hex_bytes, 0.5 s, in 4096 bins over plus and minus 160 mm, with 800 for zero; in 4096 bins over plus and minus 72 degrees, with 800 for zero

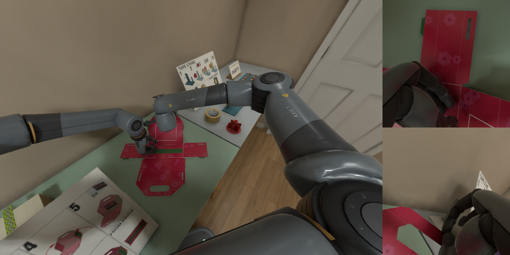R -118 451 542, -1 88 48, -3 -48 87, 0, tips 18 42 105, 25 58 109, 6 45 64, -14 43 56. L -194 536 397, 49 71 50, 50 -70 51, 12, tips 17 -32 123, 25 -61 124, 6 -61 125, -13 -40 67. Base. Head -16 46. Camera 564, 0 72 70, 100 0 0

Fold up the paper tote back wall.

7F281E7F77F57FF805FFF8018188017FD7F0807800800800800800800800800800800800800C6C800800800800800800800800800800800800800800800800800
